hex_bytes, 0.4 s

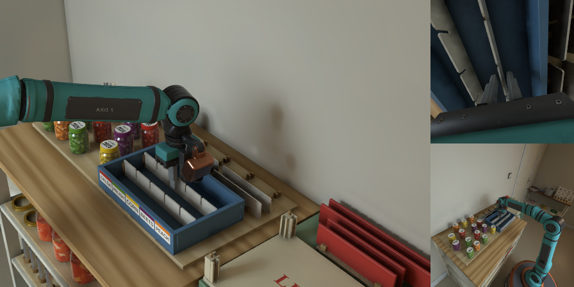R -72 881 1230, 0 100 0, 78 0 63, 20. Camera 946, 2 53 85, 100 -3 0

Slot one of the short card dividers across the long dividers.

7CC83E5F5800800800D1F
